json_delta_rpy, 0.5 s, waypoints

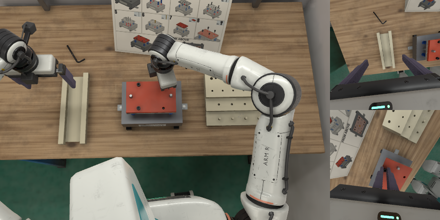R 511 -83 160, 0 0 -100, -99 -15 0, 12. L 521 269 237, 0 0 -100, -10 -100 0, 128. Base. Camera 178 -46 1104, 25 -3 -97, -12 -99 1

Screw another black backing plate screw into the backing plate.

{"right": {"position": {"x": -0.3, "y": -0.5, "z": -0.3}, "rotation": {"roll": -0.2, "pitch": 0.0, "yaw": -17.9}, "grip": 0.21}, "left": {"position": {"x": 0.0, "y": -0.1, "z": 0.1}}, "base": {"forward": -0.1, "left": 0.0, "turn_left": 0.0}}
